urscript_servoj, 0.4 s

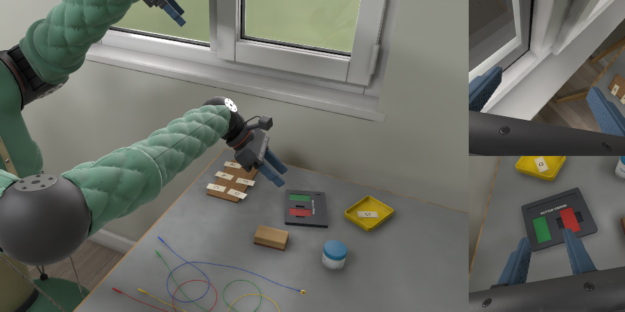R joints 96 -5 -99 95 -132 76 91, 721 379 80, 69 22 -69, 30 -95 0, 42. L joints 127 -4 66 144 -92 -89 70, 250 645 326, 53 39 -75, 61 -79 2, 110. Torso joints 533. Camera 1036 -397 691, -41 72 -56, 87 50 1
servoj([1.6779, -0.0809, -1.7305, 1.6540, -2.3120, 1.3344, 1.5940]) # right
rq_move(157) # right
servoj([2.2110, -0.0692, 1.1583, 2.5175, -1.6015, -1.5455, 1.2188]) # left
rq_move(0) # left
set_torso([0.533])

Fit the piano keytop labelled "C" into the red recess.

servoj([1.6920, -0.0959, -1.7197, 1.8470, -2.2855, 1.5426, 1.8022]) # right
servoj([2.2109, -0.0709, 1.1565, 2.5156, -1.6033, -1.5457, 1.2222]) # left
set_torso([0.532])
